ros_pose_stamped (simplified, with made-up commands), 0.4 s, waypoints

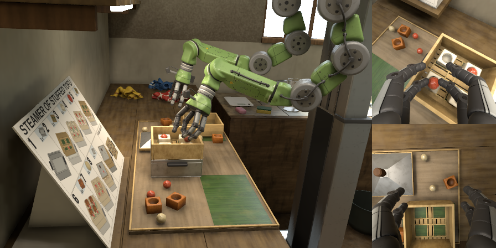R 514 -319 943, 29 0 -96, 0 -100 0, 119, tips 18 -67 147, 18 67 147, -18 67 147, -18 -67 147. L 515 118 942, 47 27 -84, 50 -86 0, 40, tips 20 32 148, 18 -24 147, -18 -17 147, -18 16 146. Base. Camera 643 1201 1369, -11 -93 -34, -99 11 4
right_pose: {position: {x: 0.5135, y: -0.3188, z: 0.9426}, orientation: {x: -0.989, y: 0.001, z: -0.149, w: 0.002}}
right_gripper: {position: 0.1185}
right_thumb: {thumb_x: 0.0184, thumb_y: -0.0671, thumb_z: 0.1467}
right_index: {index_x: 0.0184, index_y: 0.0674, index_z: 0.1468}
right_middle: {middle_x: -0.0184, middle_y: 0.0666, middle_z: 0.1469}
right_ring: {ring_x: -0.0184, ring_y: -0.0668, ring_z: 0.1470}
left_pose: {position: {x: 0.5148, y: 0.1183, z: 0.9423}, orientation: {x: -0.926, y: -0.250, z: -0.273, w: 0.073}}
left_gripper: {position: 0.0397}
left_thumb: {thumb_x: 0.0197, thumb_y: 0.0317, thumb_z: 0.1480}
left_index: {index_x: 0.0184, index_y: -0.0240, index_z: 0.1469}
left_middle: {middle_x: -0.0184, middle_y: -0.0171, middle_z: 0.1467}
left_ring: {ring_x: -0.0184, ring_y: 0.0163, ring_z: 0.1461}
base: {forward: 0.0000, left: 0.0000, turn_left: 0.000}

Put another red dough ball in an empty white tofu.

right_pose: {position: {x: 0.5139, y: -0.3189, z: 0.9425}, orientation: {x: -0.989, y: 0.001, z: -0.148, w: 0.001}}
right_gripper: {position: 0.1183}
right_thumb: {thumb_x: 0.0184, thumb_y: -0.0664, thumb_z: 0.1467}
right_index: {index_x: 0.0184, index_y: 0.0673, index_z: 0.1469}
right_middle: {middle_x: -0.0184, middle_y: 0.0669, middle_z: 0.1468}
right_ring: {ring_x: -0.0184, ring_y: -0.0671, ring_z: 0.1470}
left_pose: {position: {x: 0.5147, y: 0.1180, z: 0.9239}, orientation: {x: -0.926, y: -0.249, z: -0.274, w: 0.072}}
left_gripper: {position: 0.0399}
left_thumb: {thumb_x: 0.0197, thumb_y: 0.0319, thumb_z: 0.1480}
left_index: {index_x: 0.0184, index_y: -0.0239, index_z: 0.1470}
left_middle: {middle_x: -0.0184, middle_y: -0.0036, middle_z: 0.1421}
left_ring: {ring_x: -0.0184, ring_y: 0.0029, ring_z: 0.1413}
